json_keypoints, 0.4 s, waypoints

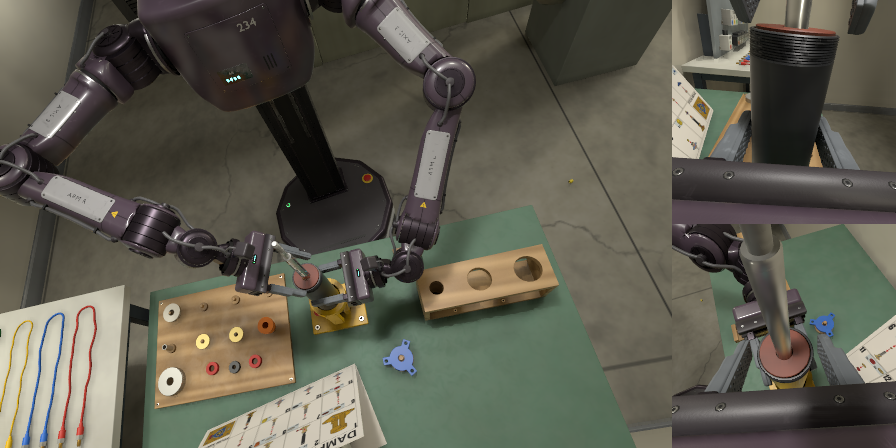R 546 -27 1029, 26 70 -67, 94 -35 0, 66. L 548 -25 929, -10 -99 -10, -100 10 0, 60. Base. Camera 816 133 1745, -44 -8 -89, 25 95 -21
{"right": {"points": [514.6, -110.6, 1109.0, 505.6, -12.0, 1028.8, 586.1, -42.1, 1028.8]}, "left": {"points": [559.4, 93.7, 941.7, 508.2, -21.3, 929.3, 587.6, -29.0, 929.6]}, "base": [0.0, 0.0, 0.000]}

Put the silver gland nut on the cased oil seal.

{"right": {"points": [490.1, -192.3, 1103.1, 482.0, -89.1, 1022.9, 576.3, -135.1, 1022.8]}, "left": {"points": [559.3, 93.6, 941.9, 512.9, -21.8, 929.6, 582.4, -28.6, 929.6]}, "base": [0.0, 0.1, 0.000]}
